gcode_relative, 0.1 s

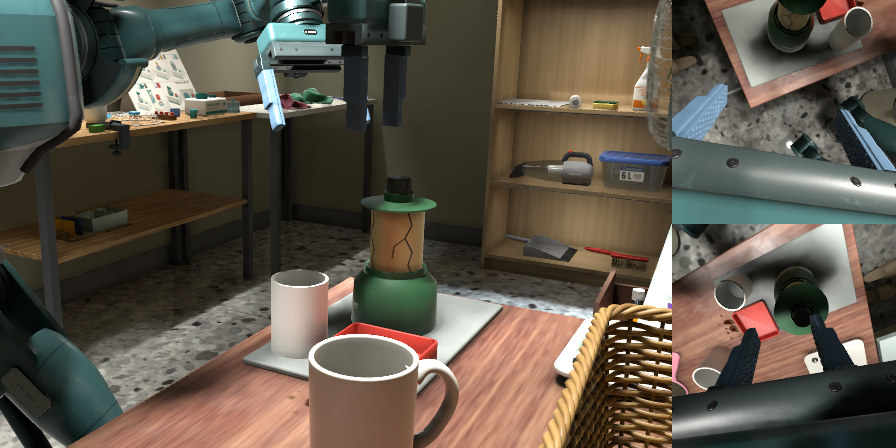R 503 2 240, 0 1 -100, 47 88 0, 53. L 413 149 221, 32 -37 -87, -76 -65 0, 110. Camera 618 -770 318, -19 95 -24, 98 20 2

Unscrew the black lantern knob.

T1 G91 G1 X5.5 Y1.9 Z-1.2 A0.0 B0.1 C-11.7 S47.5
